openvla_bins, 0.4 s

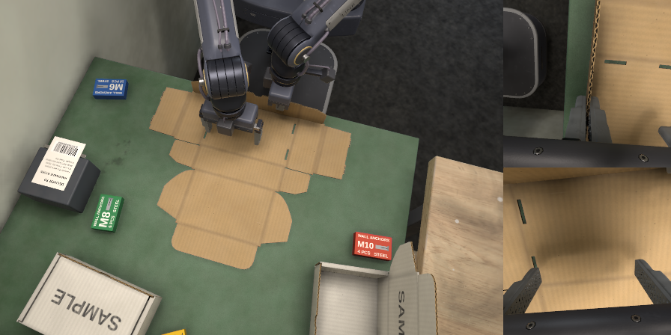R -45 -82 869, 1 36 93, 96 26 -11, 110. L 72 -155 893, -1 36 93, -27 90 -34, 3. Base. Camera 1629, 1 -35 -93

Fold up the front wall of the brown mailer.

92 90 121 115 170 112 138 138 93 129 120 126 129 0 128 128 128
